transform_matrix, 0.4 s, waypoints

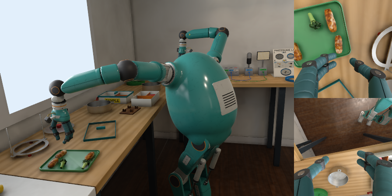R 398 -388 244, 8 3 -100, -34 94 0, 70, tips 0 -44 146, 12 43 147, -12 43 147. L 173 778 76, 10 4 -99, 93 35 11, 32, tips 0 25 145, 12 -24 147, -12 -24 146. Base. Camera -839 1177 507, 71 -66 -26, -69 -72 -7
right matrix: -0.937 -0.341 0.081 0.398 -0.340 0.940 0.027 -0.388 -0.085 -0.002 -0.996 0.244; gripper: 0.070; thumb: 0.000 -0.044 0.146; index: 0.012 0.043 0.147; middle: -0.012 0.043 0.147
left matrix: -0.351 0.931 0.099 0.173 0.937 0.348 0.043 0.778 0.005 0.108 -0.994 0.076; gripper: 0.032; thumb: 0.000 0.025 0.145; index: 0.012 -0.024 0.147; middle: -0.012 -0.024 0.146
base: 0.000 0.000 0.000

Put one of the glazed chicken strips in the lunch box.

right matrix: -0.937 -0.341 0.080 0.398 -0.340 0.940 0.026 -0.388 -0.084 -0.003 -0.996 0.243
left matrix: -0.423 0.902 0.087 0.153 0.906 0.420 0.048 0.800 0.007 0.099 -0.995 0.076; index: 0.012 -0.024 0.145; middle: -0.012 -0.025 0.147
base: 0.000 0.000 -0.001
